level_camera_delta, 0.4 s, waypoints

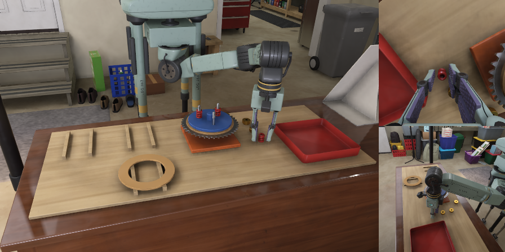R 224 485 798, 0 100 0, -96 0 28, 29. Base. Camera 520, 0 50 87, 100 -1 0

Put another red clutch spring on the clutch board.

R479421507500531500500 B500500500
